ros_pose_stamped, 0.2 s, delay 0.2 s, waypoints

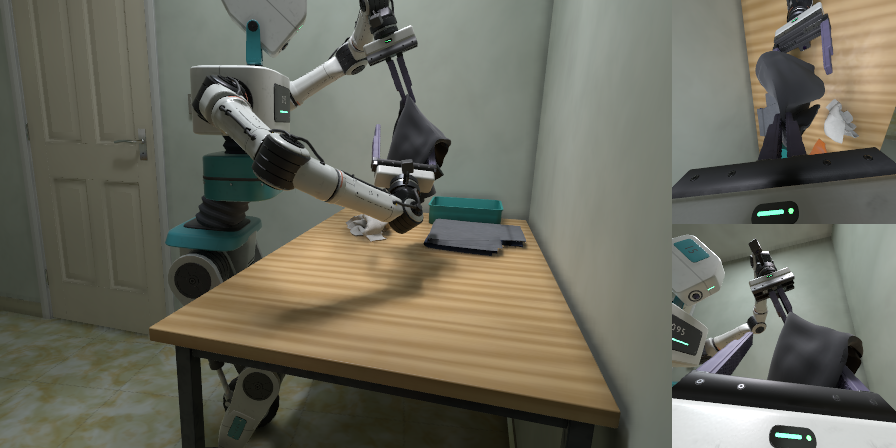R 470 -115 1097, -1 77 64, 99 10 -11, 114. L 485 -46 1181, 37 -3 -93, -92 7 -37, 8. Base. Camera 411 -1249 1120, -9 97 -22, 100 9 2
right_pose: {position: {x: 0.4699, y: -0.1147, z: 1.0969}, orientation: {x: -0.318, y: -0.280, z: -0.589, w: 0.688}}
right_gripper: {position: 0.1136}
left_pose: {position: {x: 0.4850, y: -0.0455, z: 1.1813}, orientation: {x: -0.669, y: 0.719, z: -0.140, w: 0.129}}
left_gripper: {position: 0.0079}
base: {forward: 0.0000, left: 0.0000, turn_left: 0.000}

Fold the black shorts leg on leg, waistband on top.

right_pose: {position: {x: 0.4738, y: -0.1160, z: 1.0912}, orientation: {x: -0.317, y: -0.281, z: -0.589, w: 0.688}}
left_pose: {position: {x: 0.4844, y: -0.0456, z: 1.1823}, orientation: {x: -0.669, y: 0.718, z: -0.143, w: 0.130}}
left_gripper: {position: 0.0052}
base: {forward: 0.0001, left: 0.0001, turn_left: 0.000}
